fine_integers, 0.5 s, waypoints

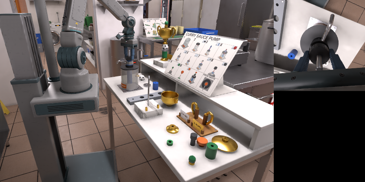R 386 283 222, 0 0 -100, -62 78 0, 48. Base. Camera 212 -935 527, 17 90 -41, 98 -18 0
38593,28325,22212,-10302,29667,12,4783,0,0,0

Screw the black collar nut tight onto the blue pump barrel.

38604,28174,22178,-10661,29560,6,5884,-1,0,-4
